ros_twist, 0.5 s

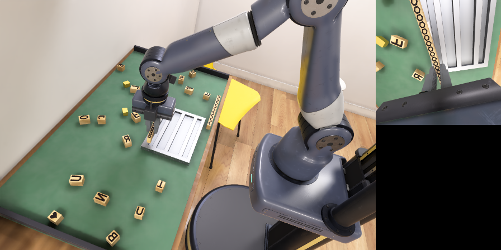R 515 87 79, 0 1 -100, -99 -12 0, 11. Base. Camera 351 536 627, 9 -68 -73, -94 -29 15

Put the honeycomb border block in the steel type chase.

twist: {linear: {x: -0.009, y: -0.030, z: -0.015}, angular: {x: 0.00, y: 0.01, z: -0.21}}
gripper: {position: 0.006}
cmd_vel: {linear: {x: 0.000, y: 0.000}, angular: {z: 0.000}}
